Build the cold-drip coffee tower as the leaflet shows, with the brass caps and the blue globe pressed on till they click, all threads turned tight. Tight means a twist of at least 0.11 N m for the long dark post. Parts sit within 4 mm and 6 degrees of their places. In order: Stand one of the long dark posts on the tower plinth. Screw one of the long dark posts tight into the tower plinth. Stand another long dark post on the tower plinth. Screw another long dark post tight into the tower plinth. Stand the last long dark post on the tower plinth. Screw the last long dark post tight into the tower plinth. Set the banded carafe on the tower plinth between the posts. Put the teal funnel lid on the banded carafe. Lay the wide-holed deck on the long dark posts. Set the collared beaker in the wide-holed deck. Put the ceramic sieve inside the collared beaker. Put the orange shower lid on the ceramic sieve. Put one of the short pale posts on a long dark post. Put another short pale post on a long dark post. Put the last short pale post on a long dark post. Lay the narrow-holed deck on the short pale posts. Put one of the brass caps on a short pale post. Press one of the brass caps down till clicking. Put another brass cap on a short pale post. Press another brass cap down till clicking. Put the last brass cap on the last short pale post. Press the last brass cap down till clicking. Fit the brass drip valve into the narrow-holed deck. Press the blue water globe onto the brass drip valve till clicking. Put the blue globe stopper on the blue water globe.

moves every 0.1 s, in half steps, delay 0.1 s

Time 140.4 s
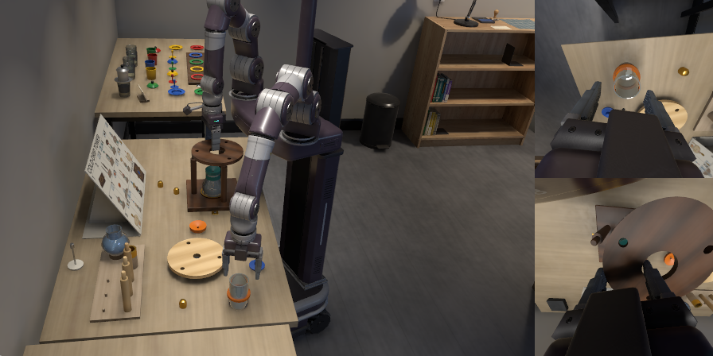C531 R461718666500600499540499408066e469593680 L492743522500600500401500511078e510633565

R481502556
R491506533
R498510513
R502512503
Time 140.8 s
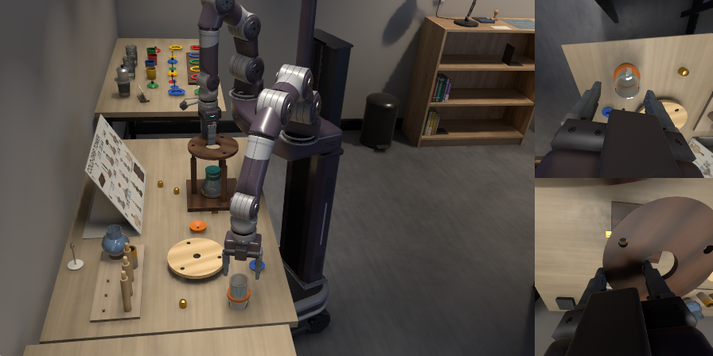C531 R456719678500600500540500408066e464593686 L492743522500600500401500511078e510633565

R501510502
R501506502
R501506502
R501506502
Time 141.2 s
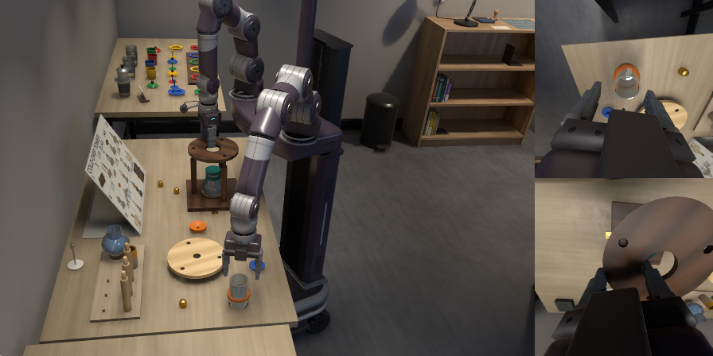C531 R456722678500600500539500408066e462595684 L492743522500600500401500511078e510633565

R501510502
R499520503
R501528502
R501528502
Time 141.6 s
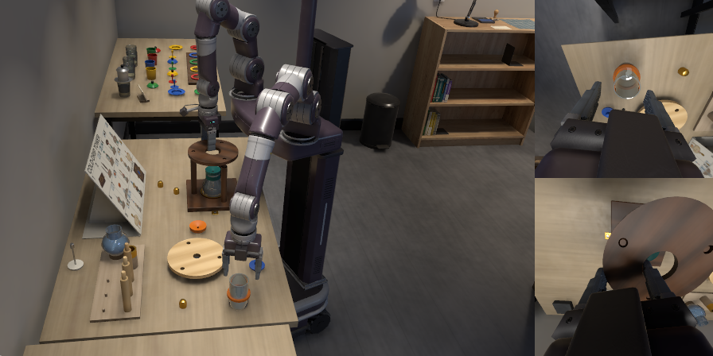C531 R456725678500600500540500408066e460598682 L492743522500600500401500511078e510633565

R502520503
R502510503
hold
hold
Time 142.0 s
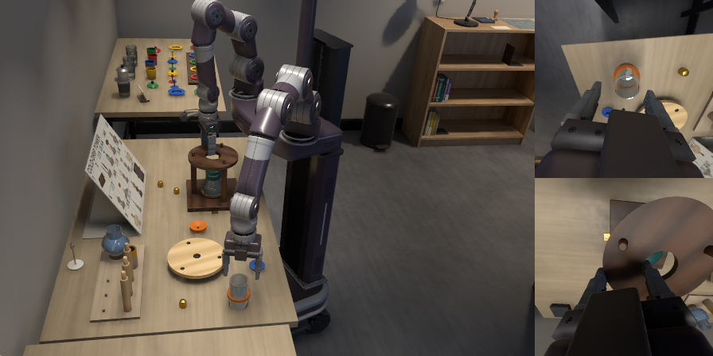C531 R456730678500600500540500408066e457602679 L491743522500600500401500511078e510633565

R501500502500498500512
hold
hold
hold
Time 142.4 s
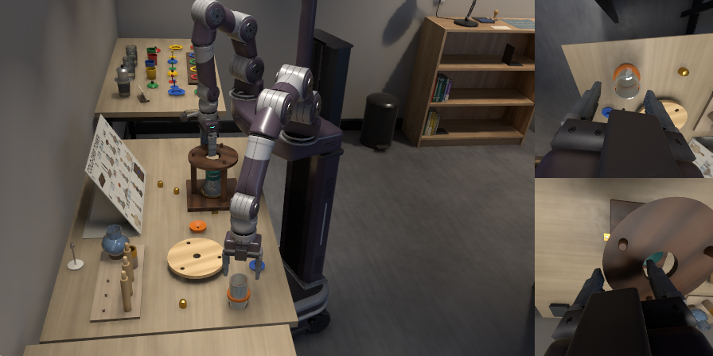C531 R456730678500600500540500409078e457603679 L492743522500600500401500511078e510633565

R500490504 L496508505
R500472504 L491528509
R499458503498502501500 L490540510
R500454504500504500500 L494542506498502501500
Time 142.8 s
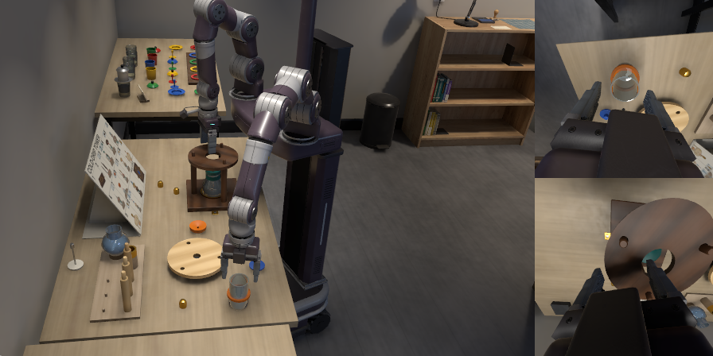C531 R456727678500600500540500409078e459600681 L491746523500600500401500511078e509636565

R484456513500514500500 L499536503
R458464528500528500500 L502528503
R440474540499536498500 L499514503500500500474
R431484545499538498500 L498504501
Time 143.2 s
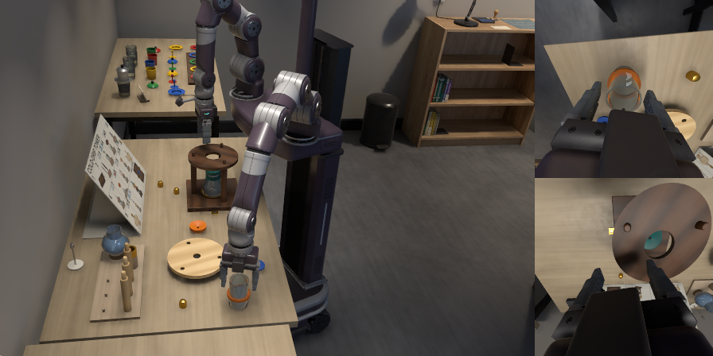C531 R451717681499600499526499404078e462592689 L490755523499600500401499512075e508642563

R437492542502534499500
R452496534503526501500 L501498502
R471498521501516502500
R490500510501506502500
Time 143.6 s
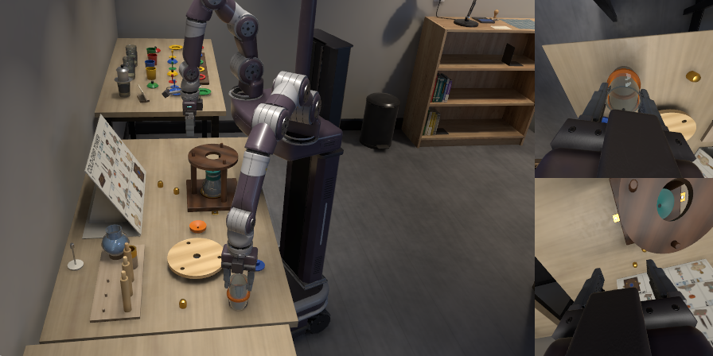C531 R439715688500600499506499400078e457591697 L490755523500600500401500512055e507643563

R497500504
hold
hold
hold
